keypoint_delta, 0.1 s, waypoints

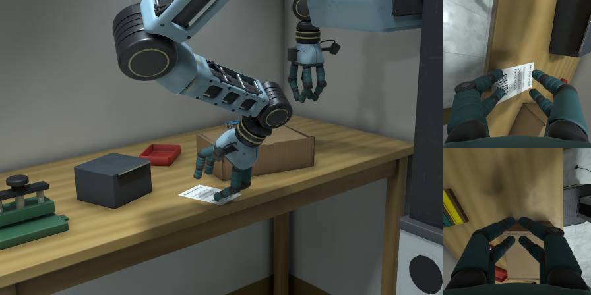R 206 324 1554, -1 100 3, 41 3 -91, 5, tips 19 -10 131, 19 11 131, -19 10 131, -19 -11 131. L -24 433 1226, -50 80 33, -65 -60 47, 44, tips 18 30 131, 19 -30 131, -19 -29 131, -19 29 131. Base. Camera 1274, -1 28 96, 100 2 0

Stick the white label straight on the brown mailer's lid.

R501500500501500496497500504t500500501i500500500m500500500r500500500 L485496494510516487507504487i500500500m500500500r500500500 B500500500
